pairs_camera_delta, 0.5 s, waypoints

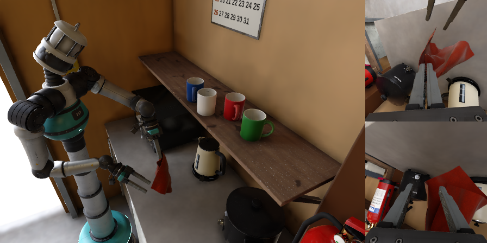R -178 319 1121, 83 54 11, 14 -41 90, 53. L -108 160 1075, 23 95 23, -35 -14 93, 2. Camera 1055, 0 -82 -57

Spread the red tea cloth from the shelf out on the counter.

R: position x=+37 y=+3 z=-4 rotation rx=-0.1 ry=+0.0 rz=+0.0 | L: position x=+0 y=+0 z=+0 rotation rx=+0.0 ry=-0.1 rz=+0.0 grip=-2
